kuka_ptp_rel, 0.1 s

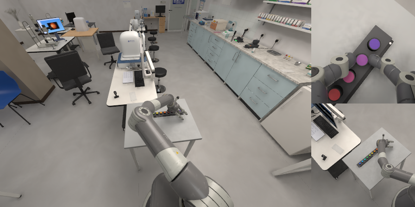R joints -48 82 -61 82 51 40 102, 770 19 42, 35 -37 -86, -67 -74 4, 20, tips 0 -24 176, 30 100 173, 0 19 178, -30 100 174. Torso joints 827. Camera 21 163 898, 70 5 -72, 8 -100 0

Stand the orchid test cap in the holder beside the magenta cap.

GRIP(23.2)
SET_thumb({thumb_x 0.0, thumb_y -1.0, thumb_z 0.0})
SET_middle({middle_x 0.0, middle_y 1.4, middle_z 0.2})
